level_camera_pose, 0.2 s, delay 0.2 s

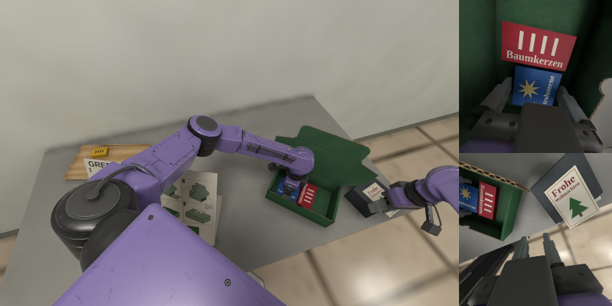R 485 600 211, -12 99 7, 99 12 2, 32. L 248 724 335, 6 100 -3, -49 0 -87, 94. Base. Head 35 54. Camera 748, 0 81 58, 100 0 0
R621650303488599507599512502032 L562681334506600497451500413094 B500500500 E500500

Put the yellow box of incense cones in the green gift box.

L562666334506600497452500412091 E499500
